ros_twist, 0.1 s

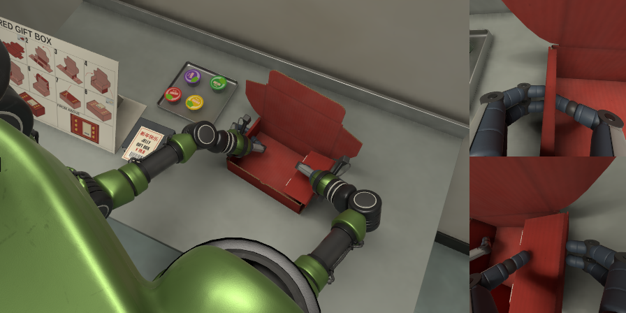R 576 -103 65, 46 42 -78, 25 -91 -34, 48, tips 0 -33 130, 12 33 130, -12 32 131. L 579 127 23, 69 8 -72, 5 -100 -6, 4, tips 0 12 126, 12 -9 129, -12 -8 128. Base. Camera 59 -251 1147, 34 30 -89, 62 -79 -2

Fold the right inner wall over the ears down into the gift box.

right_twist: {linear: {x: 0.017, y: 0.008, z: -0.011}, angular: {x: -0.46, y: -0.33, z: -0.37}}
right_gripper: {position: 0.048}
right_thumb: {thumb_x: 0.000, thumb_y: 0.000, thumb_z: 0.000}
right_index: {index_x: 0.000, index_y: 0.000, index_z: 0.000}
right_middle: {middle_x: 0.000, middle_y: 0.000, middle_z: 0.000}
left_twist: {linear: {x: 0.000, y: 0.000, z: 0.000}, angular: {x: 0.00, y: 0.00, z: 0.00}}
left_gripper: {position: 0.000}
left_thumb: {thumb_x: 0.000, thumb_y: 0.000, thumb_z: 0.000}
left_index: {index_x: 0.000, index_y: 0.000, index_z: 0.000}
left_middle: {middle_x: 0.000, middle_y: 0.000, middle_z: 0.000}
cmd_vel: {linear: {x: 0.000, y: 0.000}, angular: {z: 0.00}}
